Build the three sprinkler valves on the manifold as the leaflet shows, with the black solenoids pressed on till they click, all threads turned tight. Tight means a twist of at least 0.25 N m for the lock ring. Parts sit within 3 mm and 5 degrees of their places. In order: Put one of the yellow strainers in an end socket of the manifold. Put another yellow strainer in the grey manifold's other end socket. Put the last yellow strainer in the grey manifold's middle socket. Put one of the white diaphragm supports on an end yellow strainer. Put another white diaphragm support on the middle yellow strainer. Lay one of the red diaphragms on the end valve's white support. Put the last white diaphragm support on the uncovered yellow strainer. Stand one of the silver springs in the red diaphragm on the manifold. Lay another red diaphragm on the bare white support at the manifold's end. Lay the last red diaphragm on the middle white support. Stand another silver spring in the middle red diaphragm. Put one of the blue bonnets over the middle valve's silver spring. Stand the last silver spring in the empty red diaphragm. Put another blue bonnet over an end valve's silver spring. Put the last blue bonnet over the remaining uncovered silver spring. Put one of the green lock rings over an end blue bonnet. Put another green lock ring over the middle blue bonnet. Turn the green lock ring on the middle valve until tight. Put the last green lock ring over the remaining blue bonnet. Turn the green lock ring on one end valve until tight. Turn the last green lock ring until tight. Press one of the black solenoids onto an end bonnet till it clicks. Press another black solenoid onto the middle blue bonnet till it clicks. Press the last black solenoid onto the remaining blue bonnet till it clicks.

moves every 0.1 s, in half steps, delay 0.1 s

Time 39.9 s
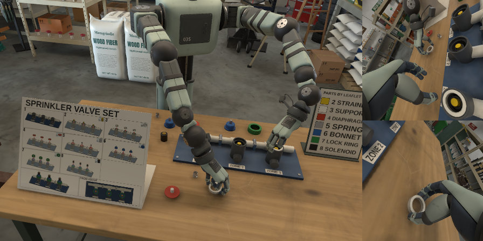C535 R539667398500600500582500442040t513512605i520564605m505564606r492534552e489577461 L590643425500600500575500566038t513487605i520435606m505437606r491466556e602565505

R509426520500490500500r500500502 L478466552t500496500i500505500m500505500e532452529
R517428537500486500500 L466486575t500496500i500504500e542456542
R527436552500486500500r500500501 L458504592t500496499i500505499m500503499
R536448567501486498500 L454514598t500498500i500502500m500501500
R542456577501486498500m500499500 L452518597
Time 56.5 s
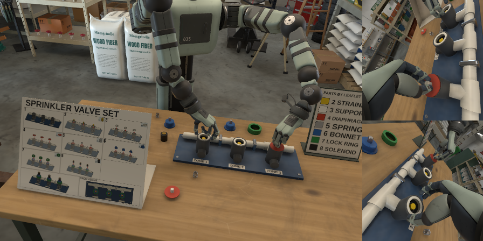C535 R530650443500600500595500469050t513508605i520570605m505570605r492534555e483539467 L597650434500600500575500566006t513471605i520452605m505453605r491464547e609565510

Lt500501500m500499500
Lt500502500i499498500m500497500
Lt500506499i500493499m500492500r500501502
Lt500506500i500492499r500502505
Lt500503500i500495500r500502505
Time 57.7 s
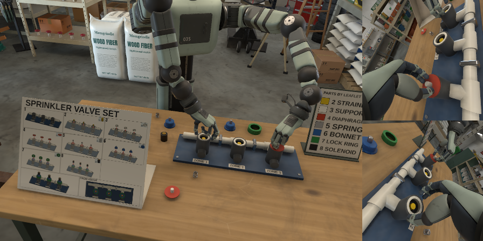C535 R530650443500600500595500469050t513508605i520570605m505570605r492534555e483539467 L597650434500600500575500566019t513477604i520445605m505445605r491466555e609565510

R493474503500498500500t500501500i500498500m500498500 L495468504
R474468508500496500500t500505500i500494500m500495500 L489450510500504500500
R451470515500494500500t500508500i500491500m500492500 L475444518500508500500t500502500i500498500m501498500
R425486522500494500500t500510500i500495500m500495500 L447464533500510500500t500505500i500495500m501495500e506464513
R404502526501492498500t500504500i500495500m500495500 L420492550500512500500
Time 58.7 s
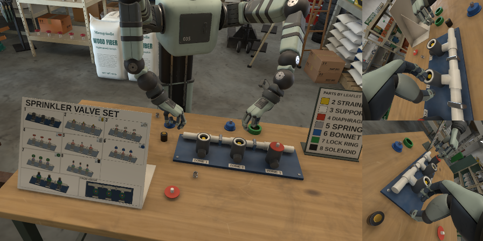C535 R495646452500600500598500479027t513521604i520560605m505560605r492534555e457533467 L568643450500600500585500553029t512482604i520440605m506440605r491466555e609550514

R410510548500492500500t500499500m500499500r500500501 L408512558502514501500e482502484
R412510552500492500500 L408514558500514500500
R416510556500492500500m500501500 L408514558500514500500
R422510562500492500500 L406514557500512500500
R425510569500492500500 L406514557500512500500
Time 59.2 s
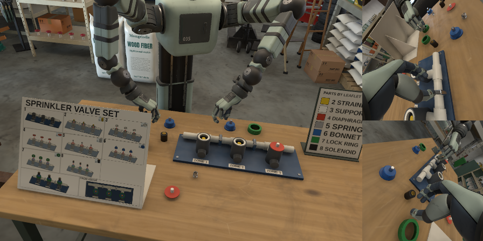C535 R471650465501600499599499486025t513520604i519559605m505558605r492534556e440536470 L542647466500600500591500542029t512482604i520440605m506440605r491466555e602549508

R426510574502492501500 L408514558500514500500
R431510578502492501500 L410512560499514502500
R435510582500492500500 L410512560501512503500e446520469
R435510582500492500500 L408514558502512501500e442524469
R439508577500492500500 L411514558500514500500
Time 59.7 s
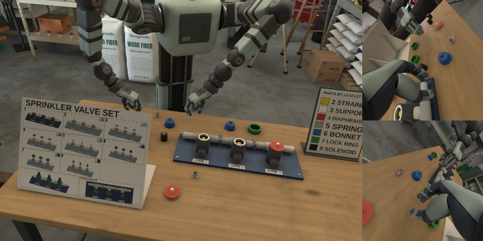C535 R451653486501600500600499493026t513520604i519559605m505559605r492534556e426541474 L516651481500600500595500530029t512482604i520440605m506440605r491466555e587553500

R444508572500494500500 L411514558500514500500
R460506553502496501500 L411514558500514500500
R477502533502496501500 L408512558500514500500
R491500515 L414512555500512500500e426528487
L423512549499510502500e445546490
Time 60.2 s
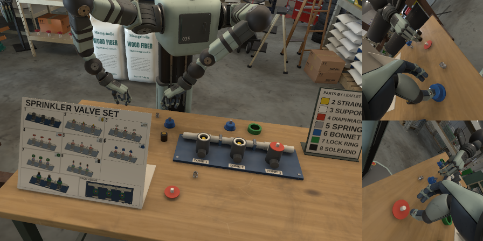C535 R440655500501600500600499498026t513520604i519559605m505559605r492534556e420546476 L491654496500600501598500517029t512482604i520440605m506440605r491466555e565559494

L445508537499508502500e469550493
L468502522e486540496
L485500512500502500500e494522499
hold
hold
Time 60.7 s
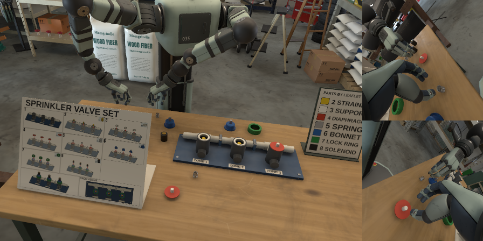C535 R440655500500600500600500498026t513520604i519559605m505559605r492534556e420546476 L480656503500600501599500513029t512482604i520440605m506440605r491466555e561567493

hold
L501500503
hold
R504498505
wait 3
R500520500 L502518497e506526499
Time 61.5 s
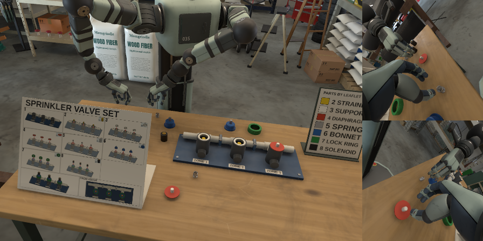C535 R440655500500600500600500498026t513520604i519559605m505559605r492534556e420546476 L480656503500600501599500513029t512482604i520440605m506440605r491466555e561567493

R499540497 L502538492e513552498
R498552499 L501550494e511566502
R500554500t500501500i501499500m500498500 L501552498t500498500i500501500m500502500e511566505
R499542502t500504500i501496500m500495500 L502542501t500494500i500505500m500505500e506552506
R501526503 L501526503
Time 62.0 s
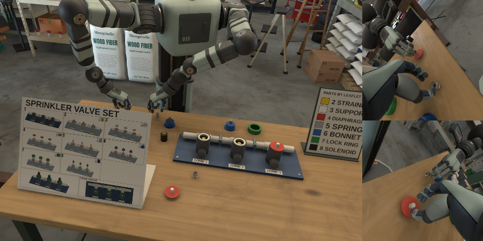C535 R440667499501600500600499498025t513521604i520558605m505558605r492534556e413556478 L480668501500600501599500513027t512481604i520441605m506441605r491466555e564582494

R502512504t500504500i500496500m500495500 L501512503t500495500i500505500m500505500
Rt500503500i500496500m500495500 Lt500496500i500505500m500505500
Rt500503500i500496500m500495500 Lt500496500
Rt500503500i500496500m500495500 Lt500497499
Rt500503500i500496500m500495500 Lt501492498i500504499m499503499r500500498
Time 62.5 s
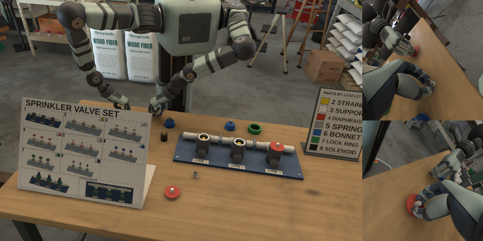C535 R440669499500600500600500498012t513526604i520552605m505550605r492534556e412557479 L480670501500600501599500512013t512474605i520448606m506448605r491466555e563584494

Rt499503500i500495500m500495500 Lt501488496i499507498m499505498
Rt499504500i500495500m500494500 Lt501488496i499507497m499505497r500500497
Rt500499500i499495500m500500499 Li498509497m500505498
Rt500503499i499499499m500498498 Lt502490497m500503499r500500498
Rt501509497i499498498m500496497r500500498 Lt503490497i498510497r500500498
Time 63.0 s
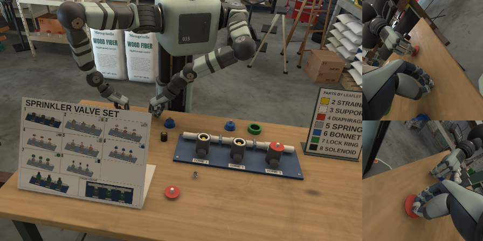C535 R440669499500600500600500498007t513527605i520546606m505546606r492534556e412557478 L480670501500600501599500512007t512470603i520447605m505453603r491466552e563584494

Rt501515496i499496498m500494498 Lt502494499i499508498m500499501r500500498
Rt501511497i499496499r500500497 Lt502495499i499506499r500500498
Rm499495498 Lt502495499i499505499r500499498
Ri499495498r500500498 Lt502496499m500499500r500499498
Rr500500498 L503500502t502498500i499504499m500498501r500499499
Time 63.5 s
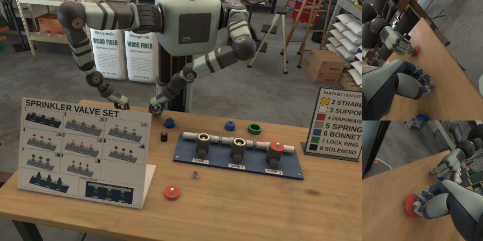C535 R440669499500600500600500498004t513529604i520547606m505545605r492534553e412557478 L480670501500600501599500512009t512471604i520447606m505452604r491465549e563584494

L504500500r500500501
Rr500500498 Lt501499499m500499500
Li500503499r500500502
Rt500509497r500500498 Lt500499500i500502499r500500502
Lt500497500i500503499
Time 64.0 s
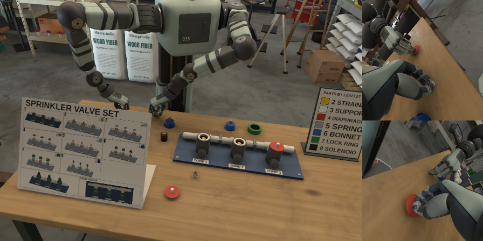C535 R440669499500600500600500498004t513529604i520547605m505544605r492534550e412557478 L480670501500600501599500512011t513473604i520448606m505450604r491465550e564584494

R501490503r500501498 L501492503t501492498i499505498m500502499
R501478503 L502478504t501491497r500500498
R508462495499504502500 L511460502t501492498
R518446483499508502500 L525446497499496502500t501494499i499506499
R534444464500512500500r500501499 L554448488500494500500t502493498i499507498m500502499r500499498
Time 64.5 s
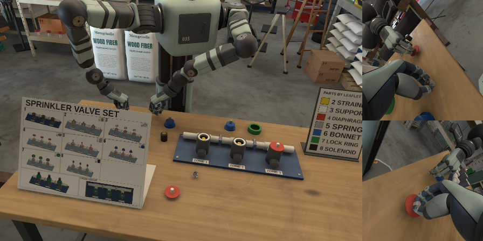C535 R440663498500600500600500496004t513529604i520547605m505544605r492535548e417551476 L481664501500600501599500513009t512472604i520448605m505451604r491465549e567578493

R553458441500514500500 L585462480500494500500m500502500e584464509
R565470425500516500500 L602474476500494500500t502495498i500505498m500501500e600474517
R570474421500516500500 L606478473500494500500t501496499i500504499m500499501
R569474422498516499500 L606480473500494500500t501497499r500501501
R569474425498516499500 L606480473500494500500r500501502
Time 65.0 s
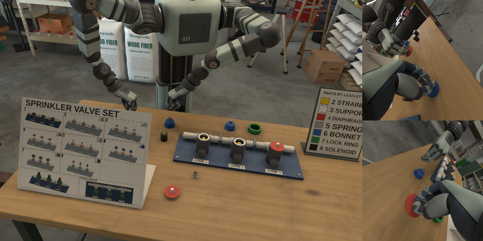C535 R456653480500600501598500482004t513530604i520547605m505544605r492536547e429539473 L506655494500600500598500519010t513472604i520448605m505452604r491464548e593568499

R572474429500516500500 L602478471500494500500
R576474434499516502500 L601478468498494499500
R580474439497516501500 L602480464498494499500e568478553
R585474446498516499500t499509497m500497499 L600480460500494500500e559482553
R588474453500516500500 L595480455500494500500e546482547
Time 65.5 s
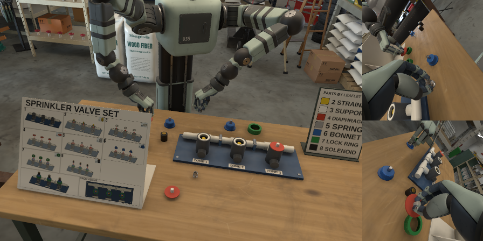C535 R477646461500600500595500468004t513530604i520547605m505544605r492536547e445531470 L534650485500600500597501525010t513473604i520448606m505451605r491465550e613561514

R590474457500516500500 L593478451501492498500t501495499e534484540
R595472464498516499500 L593478447501492498500i499505498
R598474471497516501500 L589478442500494500500t502495499
R600474475499516502500 L584478439498494499500t502496499i499504499
R602474476500516500500 L583480434498494499500
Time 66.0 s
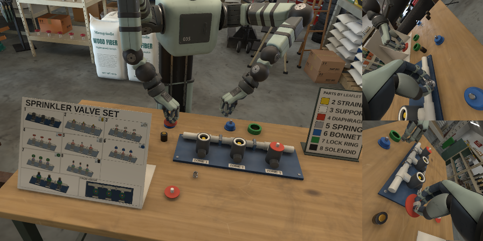C535 R503639450500600500589500454004t512530604i520547605m505545606r492536547e468525473 L559644470499600500595500531010t513473604i520449605m505451605r491465550e619557522

R599474476500516500500t501509497i498494498m500495498 L582480431500494500500
R592474479498516499500t501510497i498493498 L577478428500494500500
R576478483498514499500t501511497 L577478425499492497500
R550486491m500495497 L577478425499492497500
R526492495500504500500t501512496 L573478427500494500500t501497500
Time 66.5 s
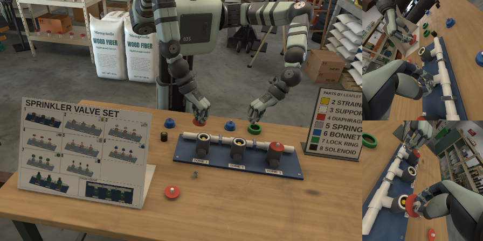C535 R527633445500600500582500443004t512530604i520547606m505545606r492536547e486522480 L582639450500600500593500537010t513473604i520448606m505451605r491465550e615556517

L568480431500494500500r500500501
L556482443
Ri498492497 L537486462499496497500i499503499
L519492481t500497499m500499500r500500501
Rm499494498 L508496495t500498499i500502499r500501502
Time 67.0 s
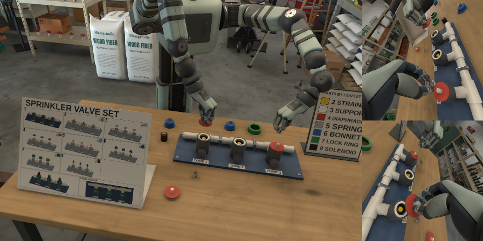C535 R529633444500600500582500442003t512530604i520547606m505545605r492536547e487522481 L597635435500600501591500541011t513473605i520448606m505451605r491465551e607561509

Rt501513495m499494497
hold
Lt501496499i499503499r500500501
Lt501493498i499504499m500502499r500500499
Lt501492498i499505499r500499498
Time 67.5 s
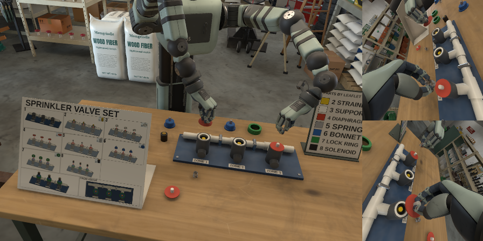C535 R529633444500600500582500442003t513530604i520547606m504544605r492536547e487522480 L598635435500600500591500541011t513473604i520448605m505450605r491466553e607562509

R496498502t500508497i499493497m501496498 L495498504t501492498m500502499
R494498501 Li499506498r500500498
Rm500497499 L496498502t501494499r500499498
Rt500510497i499495498 Lt501496499i499505498m500501500
R499500502 Lt502496499m500500501
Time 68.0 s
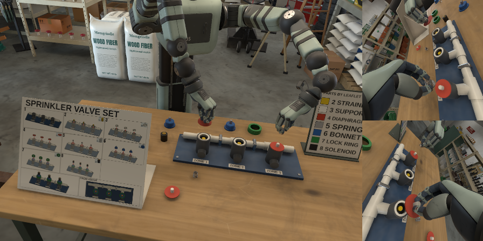C535 R529633444500600500582500442004t512529604i520546605m505545606r492536547e486522480 L597635435500600500591500541009t512472604i520448605m505452604r491465549e607562509

R500504500 Lt502497499i499504499m500499501
R501522498 Lt502498499i499503499r500501501
R502542497 Lr500501502
R502556497
R500560496 Lt501494499i499504499m500501500
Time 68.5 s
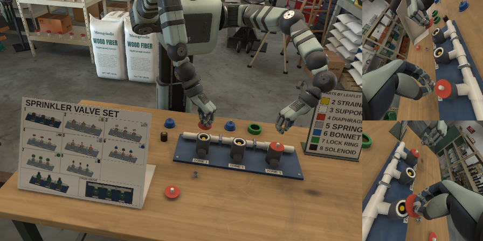C535 R530639443500600500582500442004t512529604i520547605m505545606r492536547e489529476 L597635435500600500591500541011t513473604i520448605m505451605r491465550e607562509

R498546499t502510497i498494498m500495498 Lt501491498i499506499m500502499r500500499
R499528502t501507498i499496498m500497498 Lt501490497r500499498
R500514504t500502499i500498499m500499499 Lt501492498m500502499
R498504503t499500500i501500500m500501500 Lt501495499i499506499m500501500r500499498
Rt499500500i500501500 Lt501497499i500505498m500499500r500500499
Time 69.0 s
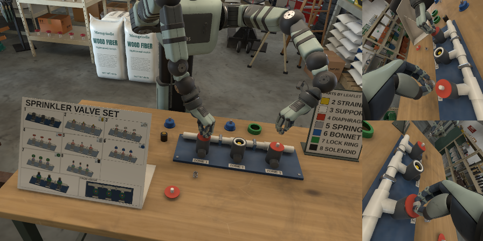C535 R530649443500600500582500442005t512528604i521547605m505545605r492536547e490535472 L597635435500600500591500541008t513471604i520448606m505452604r491464549e607561509

Rt500499500m500501500 Lt501498499r500501501
Ri499501500m500502500 Lt501498500i500504499r500501502
Rt500497500i500503500m500504500 Lt501498500m500499501r500501503
Rt500494500i500508500m500509500r500499502 Lt501495499i499504499m501500500
Rt500495500i500507500m500508500r500498505 Lt501496499
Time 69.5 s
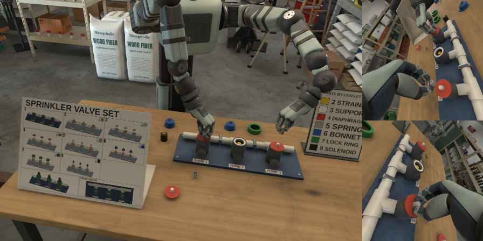C535 R530649443500600500582500442011t512526604i521550605m505549606r492536547e490535472 L597635435500600500591500541011t513473605i521449606m505451605r491465551e607562509

Rt501498500i499504500r500498505 Lt501497499i499503499
R499496502t501501500r500499505 Lm500499500r500500501
R499484502r500500504 Lt501498499i499502499
R499472502500504500500t500499500i500502500m500502499 Lr500500501
R497464498500514500500t500497500i500503500m500503499 Lr500500501
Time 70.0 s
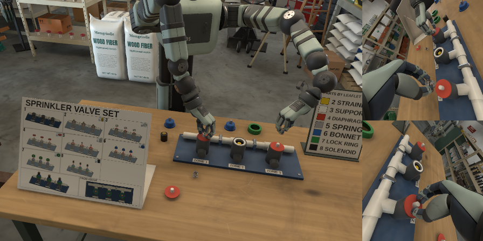C535 R530647443500600500581500442020t513523604i520555605m505556606r492534554e490533473 L597635434500600500591500541011t513474604i520448605m506450604r491466552e607562509

R493464496500526500500m500503500 Lt501493499i500504499m500502500
R491474488500534500500 Lt501489497i499506498m499504499r500500498
R488486478498536499500 Lt501488497i499507498
R482498468498536499500 Lt501491497
R476506462500538500500 Lt502494499i499505499m501500500r500500498
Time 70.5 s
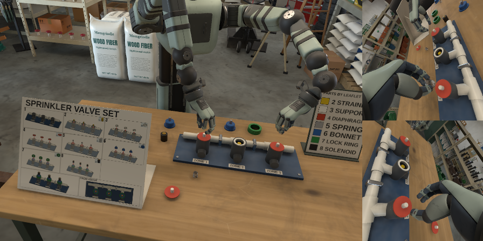C535 R528640439500600500563499422025t512520604i520558605m505559605r492534555e492528478 L597635435500600500591500541008t512471604i520448606m505453604r491466551e607562509

R473510460500538500500 Lt502497499m501499500r500499498
R475512461499538502500 Lt502498500i499505499m500498501r500499499
R476512459499538502500 Lt501499500i499504499r500500501
R476512459500536500500 Lr500501502
R474512458498536499500 Lr500501503
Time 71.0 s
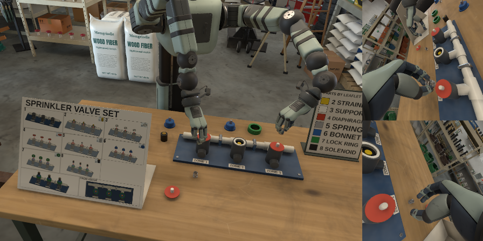C535 R521644427500600500531500405026t512520604i520558605m505559605r492534555e494533476 L597635435500600500591500541011t513473605i520448606m505451605r491465550e607562509

R472514454499536502500 Lt501498499i500502499m500499500
R469516448499536502500 Lr500500502
R462518439498534499500
R457522429498532499500 Lt500498500r500500501
R454524422500530500500 Lt500495499i499504499m500501499
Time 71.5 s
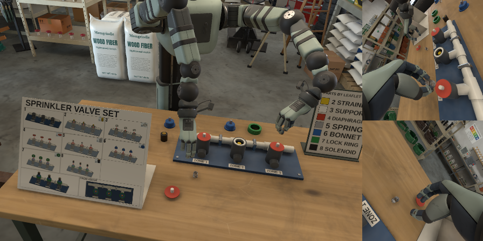C535 R513648412500600500499500400026t512520604i520558605m505559605r492534555e494543470 L597635435500600500591500541011t513473604i520448605m505450605r491466553e607562509

R454526422500528500500 Lt501494499m500502499r500500499
R458522427499524502500 Lr500500498
R469514448499518502500 Lt501496499
R481508470498510499500 Lt501497499
R490502489498504499500 Lt501498499i500503499m500499500
